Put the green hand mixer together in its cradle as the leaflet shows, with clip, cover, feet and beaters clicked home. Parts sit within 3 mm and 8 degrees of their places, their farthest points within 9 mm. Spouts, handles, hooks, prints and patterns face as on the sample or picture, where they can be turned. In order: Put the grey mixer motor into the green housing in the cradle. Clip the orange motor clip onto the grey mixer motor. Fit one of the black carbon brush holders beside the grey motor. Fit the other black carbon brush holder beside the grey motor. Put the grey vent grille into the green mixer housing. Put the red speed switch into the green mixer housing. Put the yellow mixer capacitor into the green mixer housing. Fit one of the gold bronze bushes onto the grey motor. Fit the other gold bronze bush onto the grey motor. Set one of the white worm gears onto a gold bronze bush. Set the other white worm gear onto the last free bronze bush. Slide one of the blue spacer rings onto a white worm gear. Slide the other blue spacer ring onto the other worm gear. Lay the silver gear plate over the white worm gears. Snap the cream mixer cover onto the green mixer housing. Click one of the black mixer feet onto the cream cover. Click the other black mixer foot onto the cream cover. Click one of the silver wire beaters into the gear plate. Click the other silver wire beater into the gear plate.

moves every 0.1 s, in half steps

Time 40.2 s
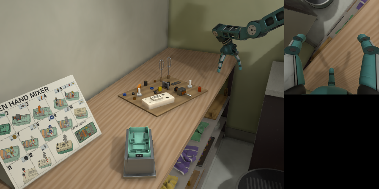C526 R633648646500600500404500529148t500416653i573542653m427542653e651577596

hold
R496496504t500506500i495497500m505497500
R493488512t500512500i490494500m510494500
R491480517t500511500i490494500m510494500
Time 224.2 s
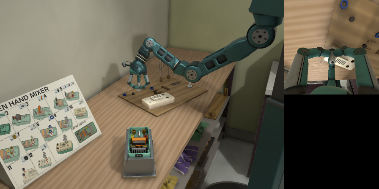C526 R494649569499600501587500549008t500489635i512507636m489506636e563619548

R519480395500486498500
R519480393500486498500
R517480393500486498500
R515482393500484498500
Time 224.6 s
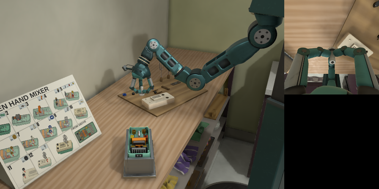C526 R498644544500600502581499559008t500489635i512507636m489506636e564624537

R513484393500482498500
R511486393500482498500
R511486391500482500500
R509486391500482500500
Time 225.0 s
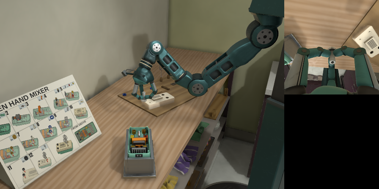C526 R501641522500600503573498568008t500489635i512507636m489506636e563626526

R507488391500482498500
R503488392500482498500
R501492390498480500500
R497494390498480500500
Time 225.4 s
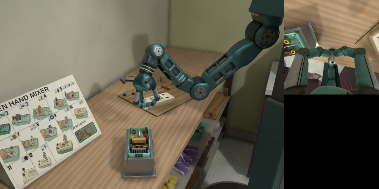C526 R502638499501600503563497578008t500489635i512507636m489506636e562624514

R495496392500482498500
R493498392500482498500
R493502392500482500500
R496506400500484500500
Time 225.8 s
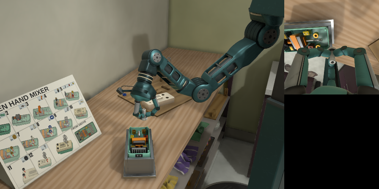C526 R501638476501600504552496585008t500489635i512507636m489506636e560620502

R500514434
R500518472500496502500
R502522496t500521481i471484466
R500518502
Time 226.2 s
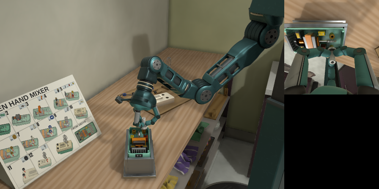C526 R500642467501600504548496588008t500489635i512507636m489506636e561620498

R500510502498500500500
hold
hold
hold
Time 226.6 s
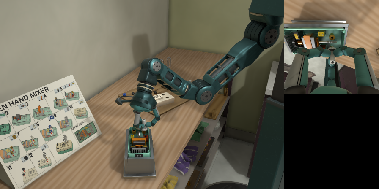C526 R500643467501600504548497588008t500489635i512507636m489506636e561620498

R502508500
R502516500
R502522500
R500524500
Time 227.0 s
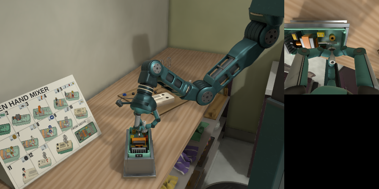C526 R501645467501600503548497588008t500489635i512507636m489506636e562622499

R500524500
R500530500500500498500
R500530500
hold
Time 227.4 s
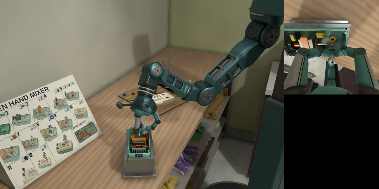C526 R501648467500600503548497588008t500489635i512507636m489507636e563622499

hold
hold
R502522500
R500530500
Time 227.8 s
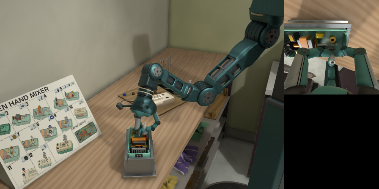C526 R501649467500600503548498588008t500489635i512507636m489507636e563623499

R500534500
R500532502
R502528502t500521480i472484468m528484468
hold
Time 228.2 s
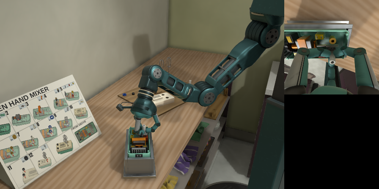C526 R501650467499600503548498588009t500489635i512507635m489507635e564623499

hold
R502518500
R502506500
R502490500
R502474500
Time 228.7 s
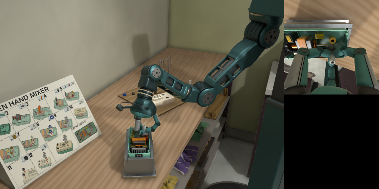C526 R501649467501600503548497588008t500489635i512507636m489506636e564623499

R500464500
R502468502
R500478502
R498482500
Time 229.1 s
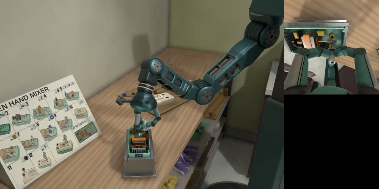C526 R501643467501600503548497588008t500489635i512507636m489506636e562621498

R498484500
R498482500
R492486501500504500500
R484490499500510500500
